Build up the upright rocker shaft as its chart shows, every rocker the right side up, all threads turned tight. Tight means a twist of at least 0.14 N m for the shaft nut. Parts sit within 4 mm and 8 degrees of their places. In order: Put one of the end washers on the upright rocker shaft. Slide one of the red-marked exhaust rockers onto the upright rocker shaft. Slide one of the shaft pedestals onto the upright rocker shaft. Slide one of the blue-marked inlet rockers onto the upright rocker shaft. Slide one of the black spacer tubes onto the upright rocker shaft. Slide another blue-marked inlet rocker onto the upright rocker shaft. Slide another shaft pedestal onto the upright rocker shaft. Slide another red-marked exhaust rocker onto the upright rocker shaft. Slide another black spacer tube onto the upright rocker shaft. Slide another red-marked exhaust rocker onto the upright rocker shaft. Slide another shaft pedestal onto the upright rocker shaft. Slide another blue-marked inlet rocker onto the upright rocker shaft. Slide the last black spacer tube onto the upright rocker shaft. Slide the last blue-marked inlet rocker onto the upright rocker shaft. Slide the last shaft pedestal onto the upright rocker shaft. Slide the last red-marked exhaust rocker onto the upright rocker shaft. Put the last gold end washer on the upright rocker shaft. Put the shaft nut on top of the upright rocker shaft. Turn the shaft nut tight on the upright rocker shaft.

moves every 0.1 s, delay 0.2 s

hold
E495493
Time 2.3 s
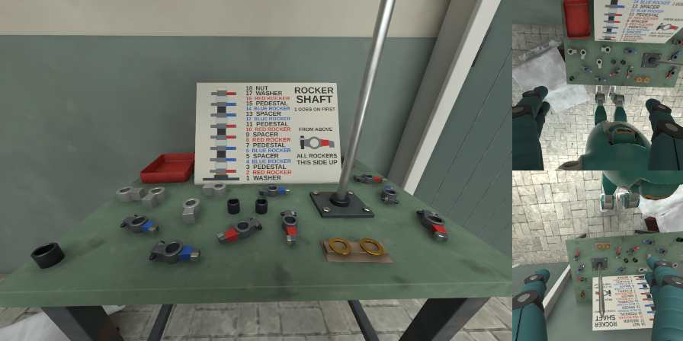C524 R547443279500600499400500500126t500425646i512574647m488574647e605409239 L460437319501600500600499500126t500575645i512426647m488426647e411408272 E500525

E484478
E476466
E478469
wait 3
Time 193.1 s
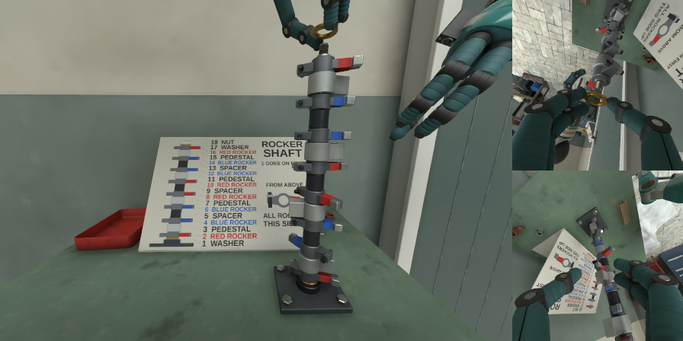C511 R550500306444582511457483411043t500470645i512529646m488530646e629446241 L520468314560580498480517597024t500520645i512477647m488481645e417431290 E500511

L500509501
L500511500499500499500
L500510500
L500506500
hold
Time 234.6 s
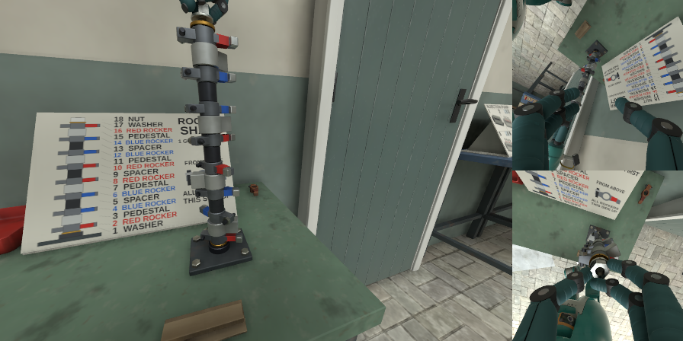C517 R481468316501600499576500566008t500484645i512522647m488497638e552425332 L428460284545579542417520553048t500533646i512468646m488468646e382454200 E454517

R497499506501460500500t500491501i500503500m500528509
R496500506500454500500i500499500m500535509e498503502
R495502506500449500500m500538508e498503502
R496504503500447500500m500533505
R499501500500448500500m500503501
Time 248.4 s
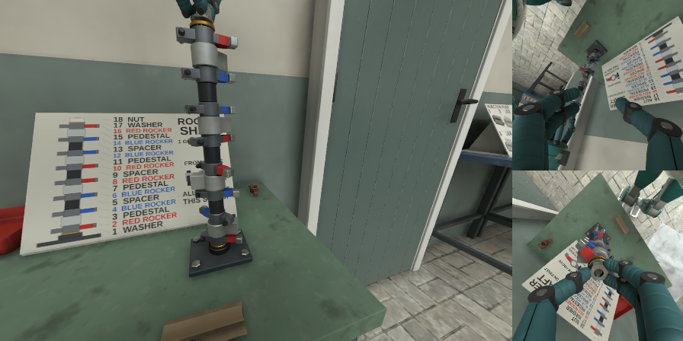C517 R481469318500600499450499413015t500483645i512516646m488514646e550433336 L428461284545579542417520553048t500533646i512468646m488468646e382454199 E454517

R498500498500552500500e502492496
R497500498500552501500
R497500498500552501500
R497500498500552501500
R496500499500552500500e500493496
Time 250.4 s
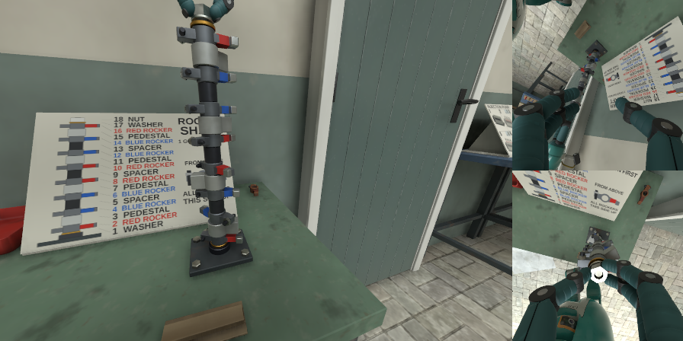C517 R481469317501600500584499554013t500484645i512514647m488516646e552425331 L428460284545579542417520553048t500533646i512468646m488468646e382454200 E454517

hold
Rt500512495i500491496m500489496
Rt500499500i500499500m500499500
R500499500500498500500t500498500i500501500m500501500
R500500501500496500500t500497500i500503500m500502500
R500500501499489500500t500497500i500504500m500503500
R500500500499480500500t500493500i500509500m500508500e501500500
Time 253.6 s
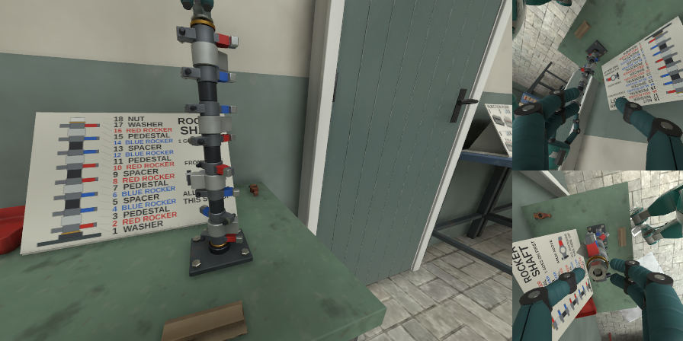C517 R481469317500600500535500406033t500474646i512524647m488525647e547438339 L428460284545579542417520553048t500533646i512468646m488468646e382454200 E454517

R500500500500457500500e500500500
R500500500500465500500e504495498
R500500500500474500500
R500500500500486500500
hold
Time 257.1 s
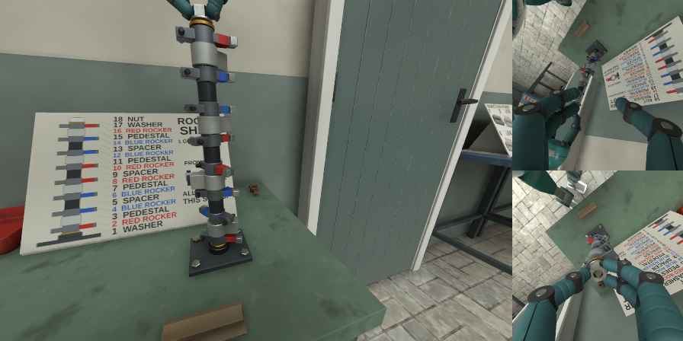C517 R481470317500600500410500544014t500484645i512515646m488514646e551429334 L428460284545579542417520553048t500533646i512468646m488468646e382454200 E454517

R497499500500551501500
R497499500500551501500e501492495
R497499501500551500500
R497499501500551500500e498499500
R497499501500551501500
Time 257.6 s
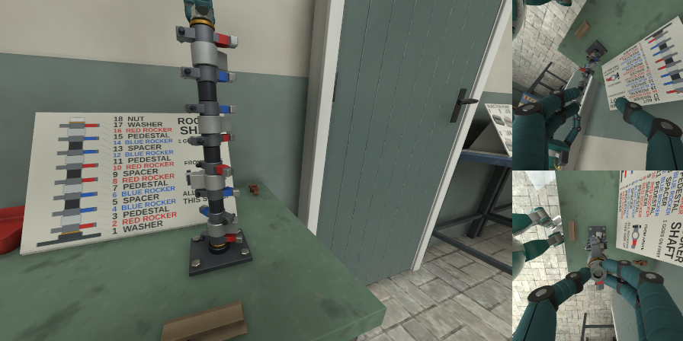C517 R481470317500600500485500599014t500484645i512514646m488514646e552426332 L428460284545579542417520553048t500533646i512468646m488468646e382454200 E454517

R497499501500550501500
R498499501500547501500
R498499501500543501500
R498499501500534500500
R498499501500525500500e500495497
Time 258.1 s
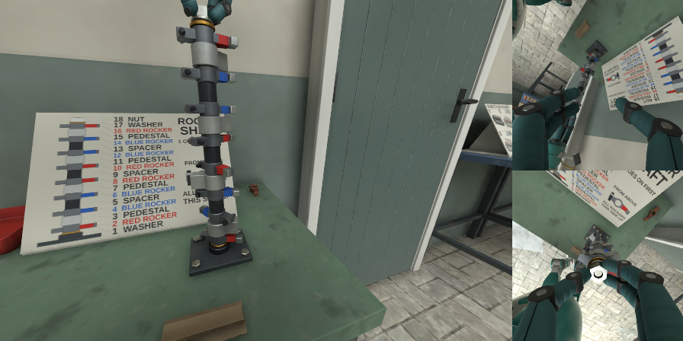C517 R481470317500600500568500573014t500484645i512515646m488515646e553426332 L428460284545579542417520553048t500533646i512468646m488468646e382454200 E454517

R498499501500514501500
hold
hold
R500500500500500500500
hold
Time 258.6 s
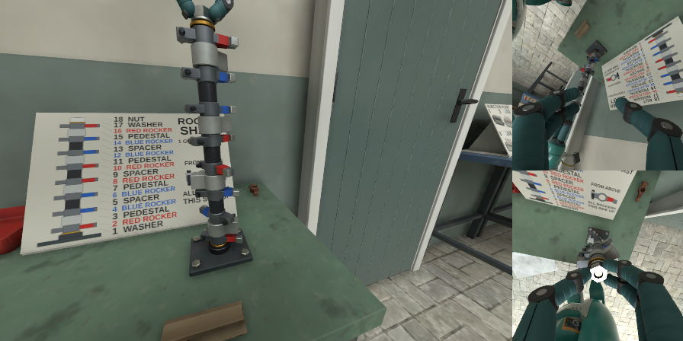C517 R481470317501600500584499554014t500484645i512515646m488515646e553424331 L428460284545579542417520553048t500533646i512468646m488468646e382454200 E454517

hold
hold
R499500501500499501500t500521490i500484493m500484493
R498499501500498501500t500509497i500493498m500493498
R498499502499498501500t500499500i500501500m500501500
R499499502499496500500t500498500i500502500m500502500
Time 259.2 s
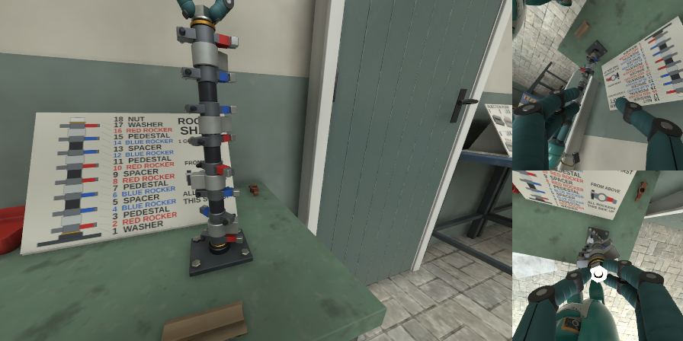C517 R481470317501600501584499555014t500484645i512515647m488515646e553424331 L428460284545579542417520553048t500533646i512468646m488468646e382454200 E454517

R499499501500489500500t500497500i500503500m500502500
R499500500500480500500t500496500i500505500m500503500
R500501500500469500500t500493500i500508500m500507499
R501500500500460500500
R501500500500454500500m500504500e499503502
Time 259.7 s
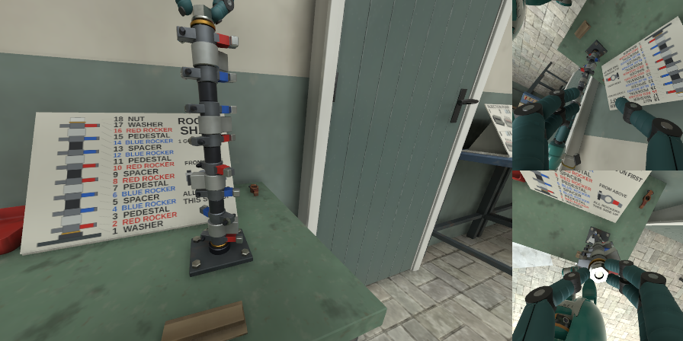C517 R481470317500600500568500573023t500479645i512519647m488519647e552426332 L428460284545579542417520553048t500533646i512468646m488468646e382454200 E454517

R500500500501450500500
R500500500501448500500
R500501500500448499500
R500500500500448499500e498503502
R500500500500448499500
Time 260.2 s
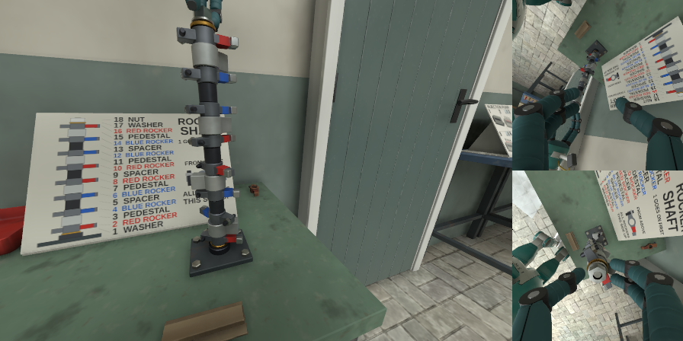C517 R481470317500600500484499599033t500475645i512524647m488525647e551429334 L428461284545579542417520553048t500533646i512468646m488468646e382454200 E454517

R500500500500448500500
R500500500500448500500
R500500500500448500500e498504502
R500500500501448500500
R500500500501448500500
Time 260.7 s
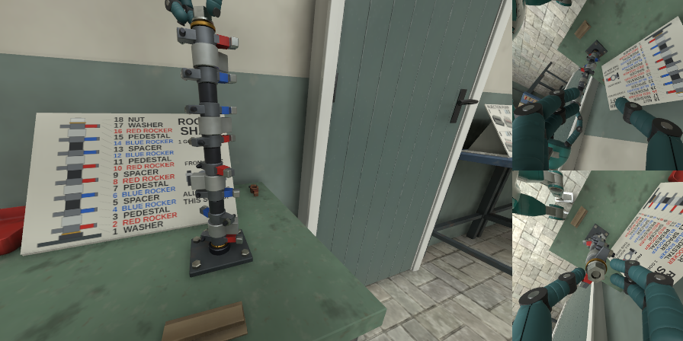C517 R481470317500600500409500541033t500475645i512525647m488525647e550431335 L428461284545579542417520553048t500533646i512468646m488468646e382454199 E454517

R500500500500448499500e497504502
R499500500500448499500
R500500500500448500500
R500500500500448500500
R500500500501449500500e498503502
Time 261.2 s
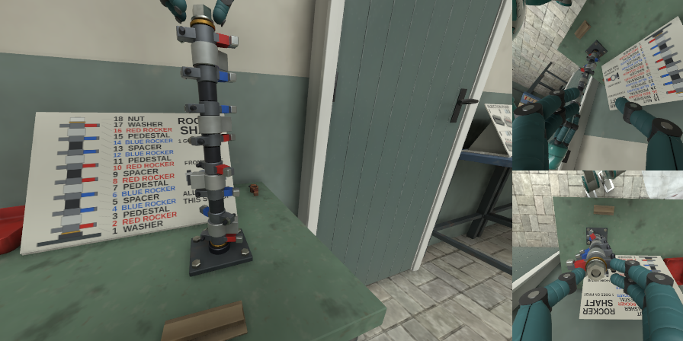C517 R481469317500600500416500446033t500475645i512525647m488525647e549434337 L428460284545579542417520553048t500533646i512468646m488468646e382454200 E454517

R500500500501449500500
R500500500500448499500
R500501500500448499500
R500500500500448500500e497505502
R500500500501448500500
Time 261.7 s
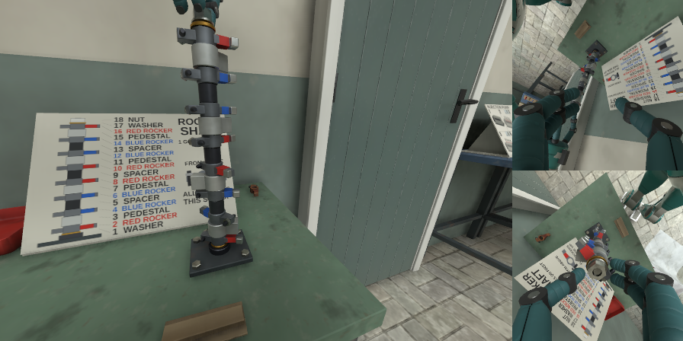C517 R481470317500600499498499400033t500475645i512525647m488525647e547438339 L428461284545579542417520553048t500533646i512468646m488468646e382454199 E454517

R500500500501448500500
R500500500500451500500e496505502
R500500500500457499500e502495498
R500500500500466500500
R500500499500475500500
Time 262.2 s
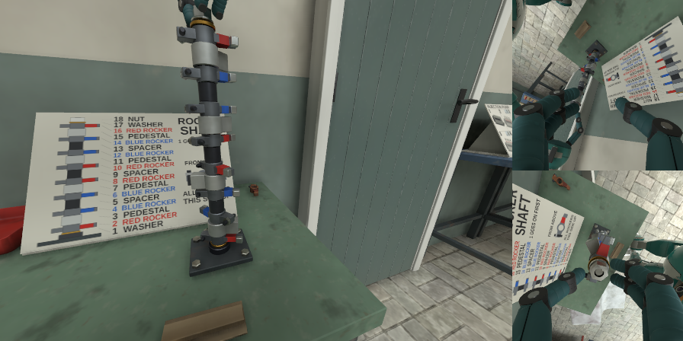C517 R481470317500600500581500441033t500475645i512525647m488525647e546439339 L428460284545579542417520553048t500533646i512468646m488468646e382454200 E454517

R500500500500486500500
hold
hold
R500500500500500500500
hold
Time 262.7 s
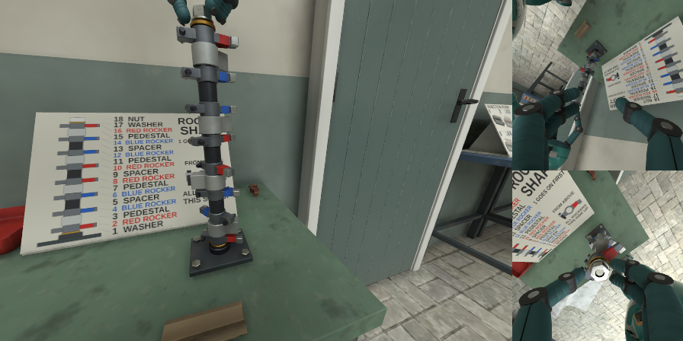C517 R481469317500600500595500469033t500475645i512525647m488525647e546439340 L428460284545579542417520553048t500533646i512468646m488468646e382454200 E454517

R500500500500501500500t500503500i500496500m500495500
R500500500500507500500t500504500i500495500
R500500500500512500500i500495500m500495500
R500500500500509500500t500504501i500495500m500495500
Rt500504501i500495500m500495500
Rt500505500i500495500m500494500
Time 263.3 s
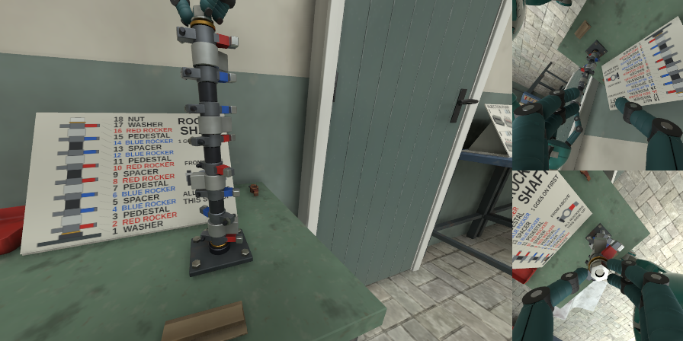C517 R481469317500600500591500458023t500479645i512519647m488519647e546439340 L428460284545579542417520553048t500533646i512468646m488468646e382454200 E454517

Rt500506500i500500499m500499500
Rt500506500i500501500
R500500500500501500500t500505498i500494498m500494498
R500500500500510500500t500513493i500486495m500485494
R500500500500520500500t500521488i500479492m500478491e503495498
R500500500500531500500t500524487i500479491m500479491
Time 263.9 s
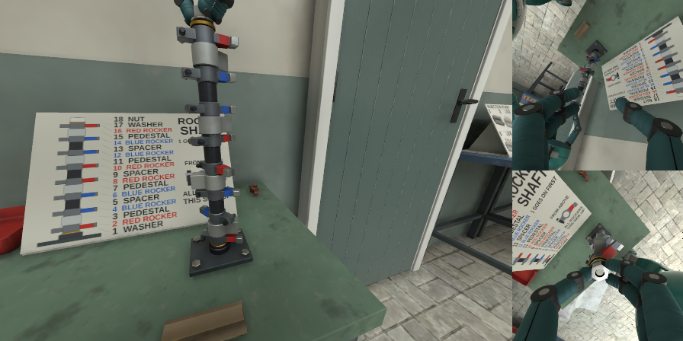C517 R481469317500600500589500455016t500484646i512517647m488517647e546439339 L428460284545579542417520553048t500533646i512468646m488468646e382454200 E454517

R500500500500540500500t500523488
R499500500500547501500
R499500499500551501500e506492496
R499500499500552501500
R499500499500552501500
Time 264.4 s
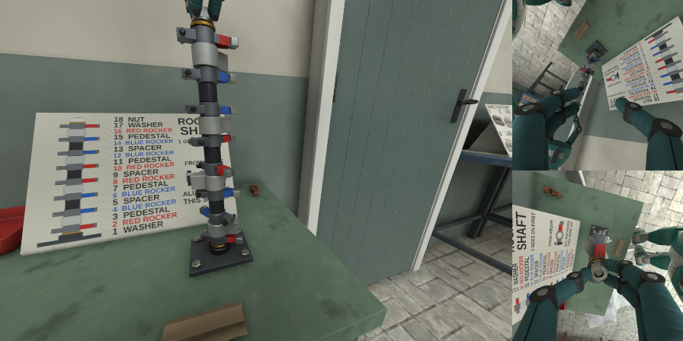C517 R481470317501600499538499408014t500485645i512516646m488515647e548436338 L428461284545579542417520553048t500533646i512468646m488468646e382454199 E454517

R499500499500552501500
R498500499500552500500
R498500499500552500500e502492496
R498500499501553501500
R498500499501553501500
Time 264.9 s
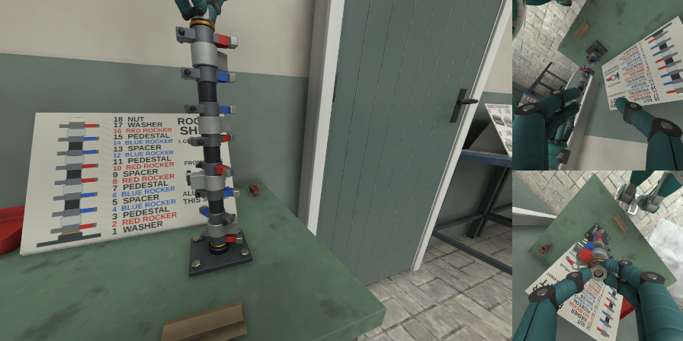C517 R481470317501600499444499417014t500484645i512515646m488514646e549433336 L428460284545579542417520553048t500533646i512468646m488468646e382454199 E454517

R498500499500552501500
R497500499500552500500e501493496
R497500499500553500500
R497499500500553501500t500525487i500482492m500482492
R498499500500552501500e502493496
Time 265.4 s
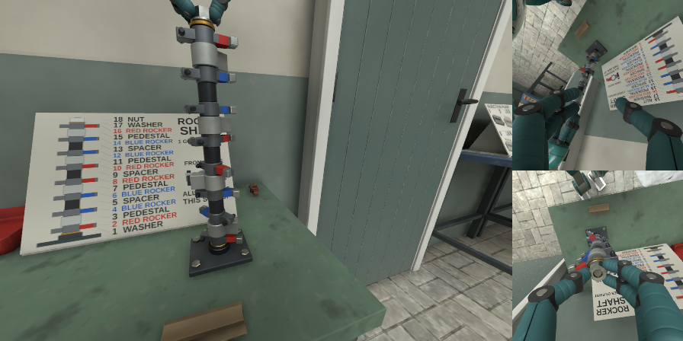C517 R481470317500600500400500503014t500483645i512514646m488514646e551430335 L428460284545579542417520553048t500533646i512468646m488468646e382454200 E454517

R497500500500552500500i500485493
R497500500500553500500
R497500500500553501500
R497500500500551501500e502493496
R497500500500543501500
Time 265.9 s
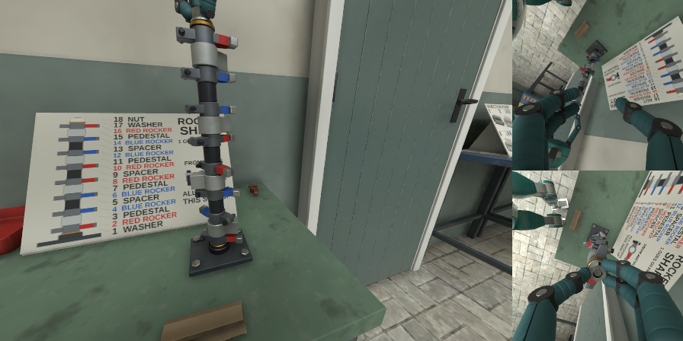C517 R481470317500600500448500585013t500483645i512513645m488513646e552428333 L428460284545579542417520553048t500533646i512468646m488468646e382454200 E454517

R497500501500533501500
R497500501500528501500
R497500501499526501500e498502501
R497500501499525501500
R497500501500525501500
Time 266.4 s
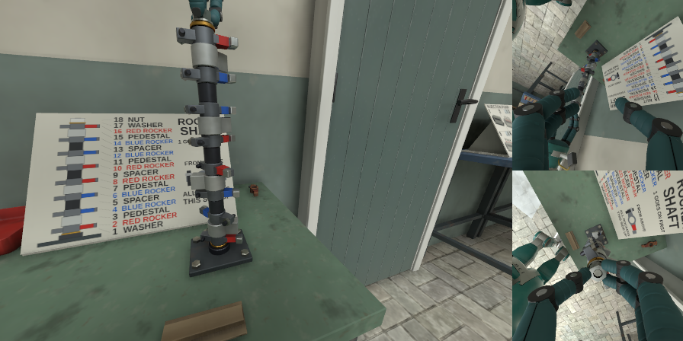C517 R481470317500600501515499599013t500484645i512513645m488514646e552426332 L428461284545579542417520553048t500533646i512468646m488468646e382454200 E454517

R497500501500526501500
R498500501500526501500
R498500501500525501500
R498500502500525501500
R498500502500524501500
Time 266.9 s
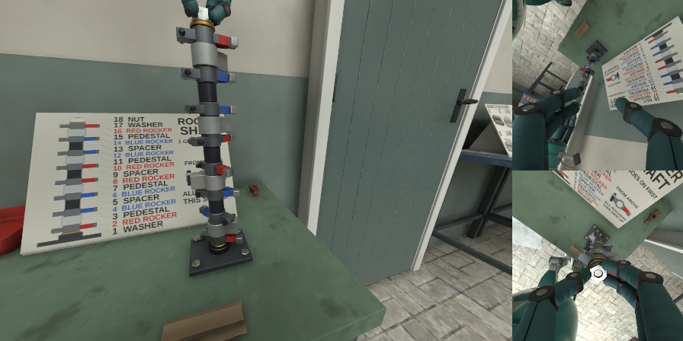C517 R481470317501600501560499580013t500484645i512513646m488514646e552426332 L428460284545579542417520553048t500533646i512468646m488468646e382454200 E454517

R498500501500521501500
R498500501499512501500
R498500502499504501500
hold
hold
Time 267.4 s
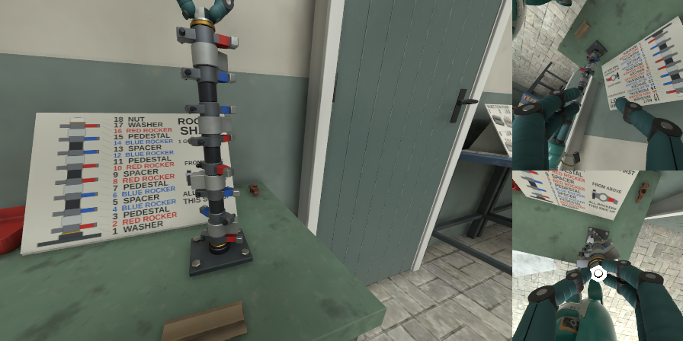C517 R481470317501600500583500555013t500484645i512513646m488514646e552425332 L428460284545579542417520553048t500533646i512468646m488468646e382454200 E454517

R500500500500500500500
hold
hold
hold
R499500501500499501500t500515494i500491497m500488496
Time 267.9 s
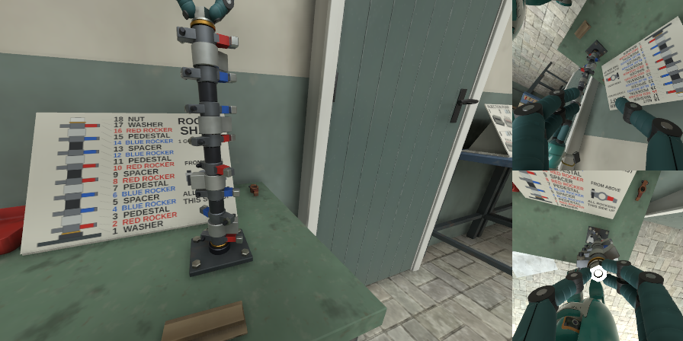C517 R481470317501600500584499555013t500484645i512513646m488514646e552425332 L428460284545579542417520553048t500533646i512468646m488468646e382454200 E454517

R498500501500498501500t500503499i500498499m500498499
R498500502500498501500t500499500i500501500m500501500
R499500501500496501500t500498500i500502500m500502500
R499500501500489500500t500497500i500503500m500503500
R499500501501479500500t500494500i500506500m500506500
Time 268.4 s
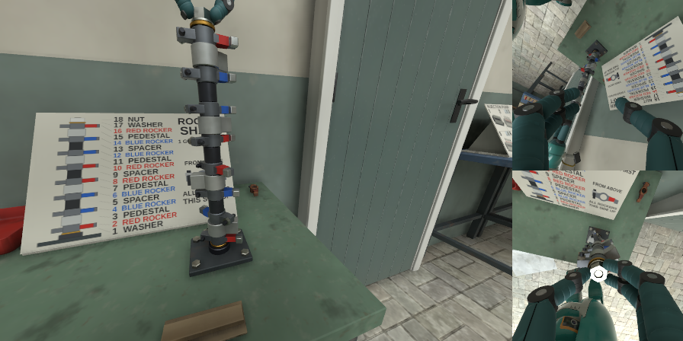C517 R481470317500600500582500558017t500482645i512516646m488517647e552425332 L428460284545579542417520553048t500533646i512468646m488468646e382454200 E454517

R500500500501468500500t500493500i500507500m500508499
R501500500500459500500t500495500i500506500m500505499
R500500500500454499500e499503502
R499501500500450499500m500501500
R500500499500448500500
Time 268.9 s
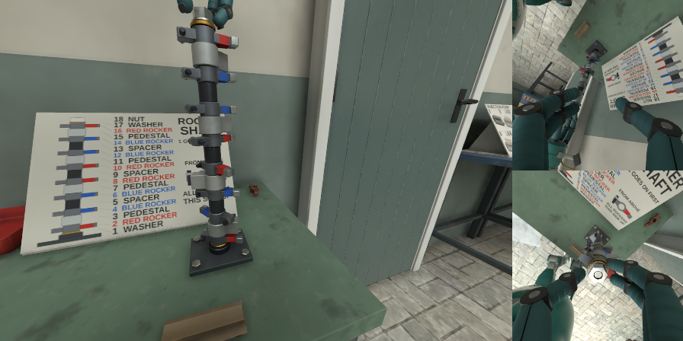C517 R481470317500600500531500595032t500475645i512523646m488524646e552427333 L428460284545579542417520553048t500533646i512468646m488468646e382454200 E454517

R500500500500449500500
R500500500500449500500e499503502
R500500500500449499500
R500500500500451500500
R500501500500456500500
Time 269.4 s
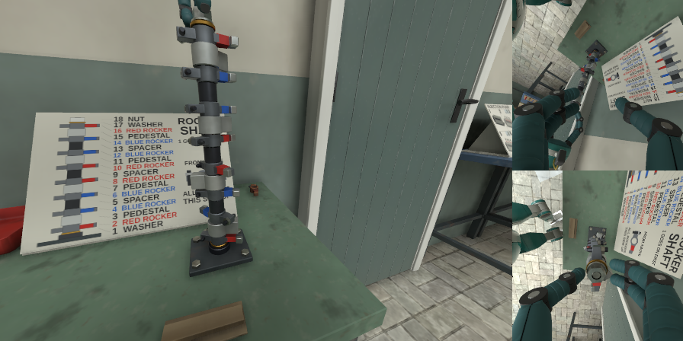C517 R481470317500600500438500579032t500475645i512524646m488525646e551430335 L428460284545579542417520553048t500533646i512468646m488468646e382454199 E454517

R500500500501464500500
R500500500501473500500e499500500
R500500500500486500500
R500500500500496500500
hold
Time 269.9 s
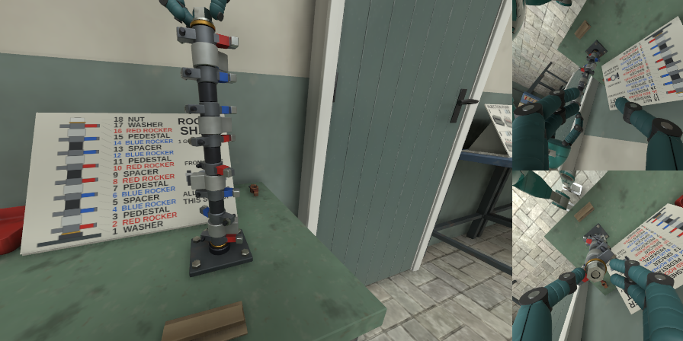C517 R481470317499600500405499531032t500475645i512524646m488525646e550432336 L428461284545579542417520553048t500533646i512468646m488468646e382454200 E454517

hold
R501500500500504500500
R501500500500508500500
R501500501500510500500
R501500501500511500500
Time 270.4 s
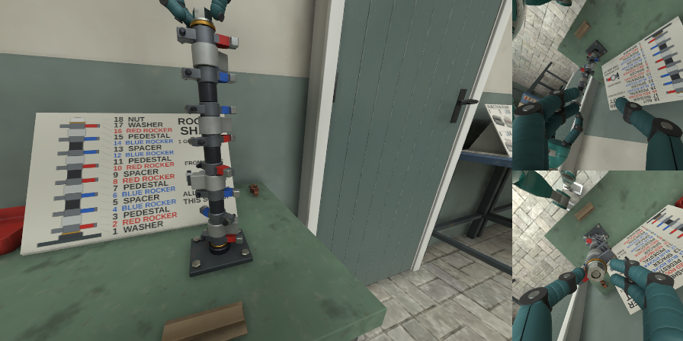C517 R481470317499600501407499536032t500475645i512524646m488525646e551432336 L428461284545579542417520553048t500533646i512468646m488468646e382454199 E454517

R501499501500510500500
R501499500500507500500
R500500500500504500500
hold
hold
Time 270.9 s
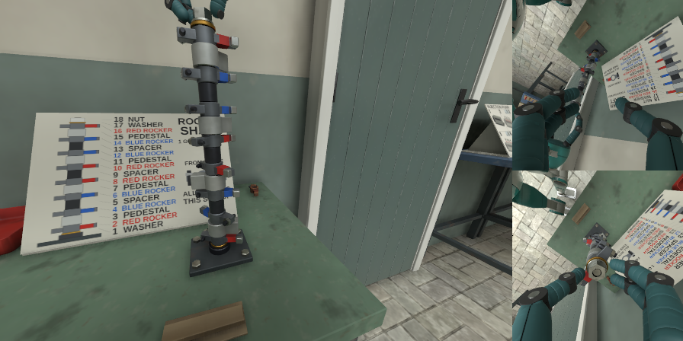C517 R481470318500600501413499550032t500475645i512524646m488525646e551432336 L428461284545579542417520553048t500533646i512468646m488468646e382454199 E454517

R500500500499502500500t500504500i500497500m500497500
R500500500499504500500m500496500
R500500500500503500500t500504500i500496500
Rt500504500i500496500m500496500
Rt500504500m500496500
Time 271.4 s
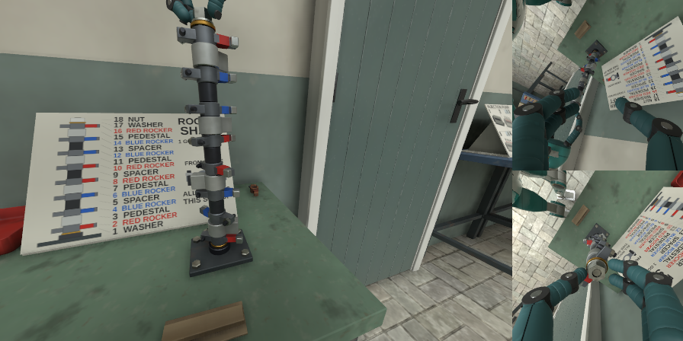C517 R481470318500600500415500553026t500478645i512521646m488521646e551432336 L428461284545579542417520553048t500533646i512468646m488468646e382454199 E454517

Rt500504500i500496500m500496500
Rt500499500m500496500
R500500501i500496501m500496501
Ri500496501m500496501
Ri500496500m500495500
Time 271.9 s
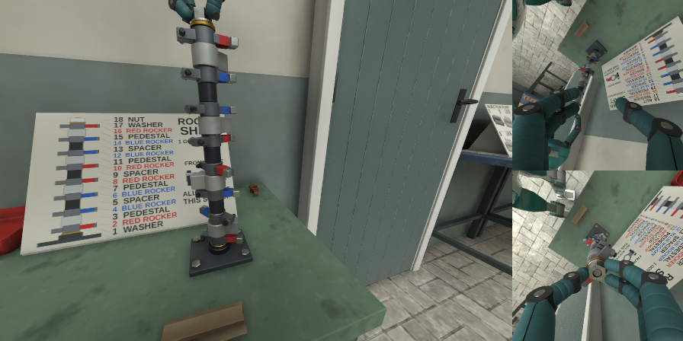C517 R481470318500600500415500553020t500479646i512516646m488516646e551432336 L428461284545579542417520553048t500533646i512468646m488468646e382454199 E454517

Ri500501500m500494500
Rm500494500
Rm500494500
Rm500493499
R500500499500501500500t500509497i500492497m500492496
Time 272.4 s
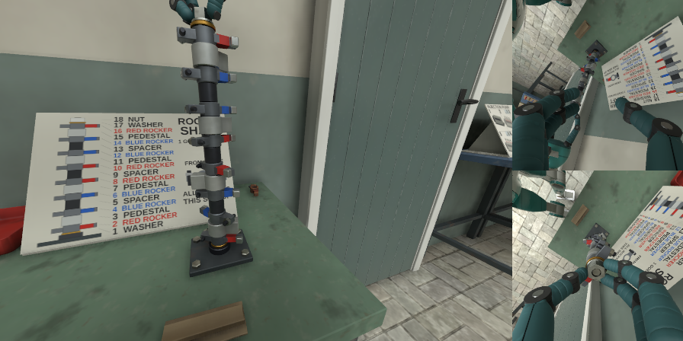C517 R481470318500600500415500553017t500479646i512517647m488510648e551432336 L428461284545579542417520553048t500533646i512468646m488468646e382454199 E454517

R500500499500505500500t500519493i500484494m500485492
R500500499500509500500t500525488i500480491m500479488
R500500499500510500500
R500500499500509500500t500524489i500481492m500478489
R500500499500506500500
hold
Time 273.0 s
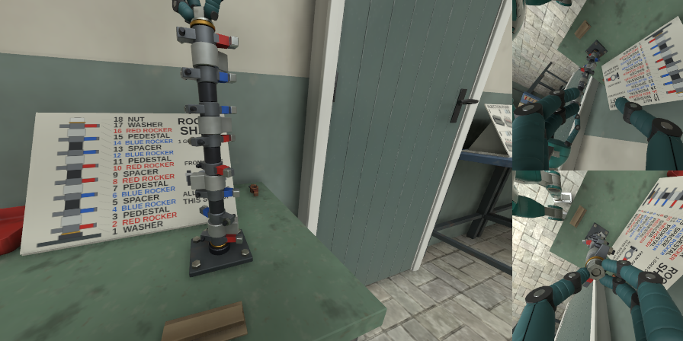C517 R481470318500600501423499564013t500482645i512514646m488510647e551431335 L428461284545579542417520553048t500533646i512468646m488468646e382454199 E454517

hold
R500500499499504500500
R499500499499510500500
R499500499499515500500
R499500499499520500500e501495497
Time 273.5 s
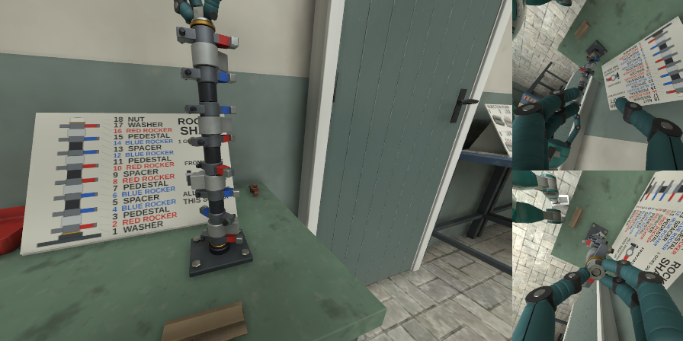C517 R482470318500600501428499569013t500482645i512514646m488510647e551431335 L428461284545579542417520553048t500533646i512468646m488468646e382454199 E454517

R499499499499523500500
R499499499500524500500
R498500499500524500500
R498500499499525501500
R498500499499525501500
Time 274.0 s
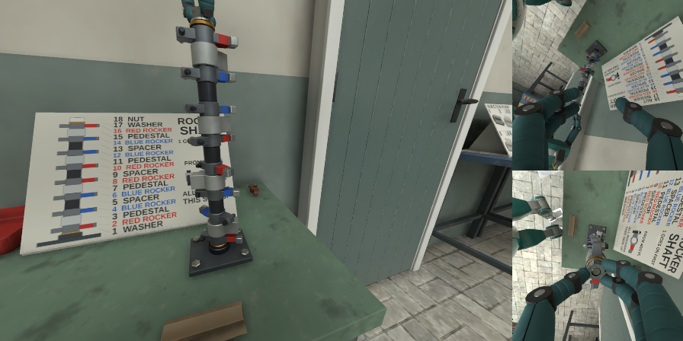C517 R482470318500600501460499592012t500482645i512513646m488509647e552429334 L428460284545579542417520553048t500533646i512468646m488468646e382454199 E454517

R498500499499524500500
R499500500500494500500
hold
hold
Rm500482490
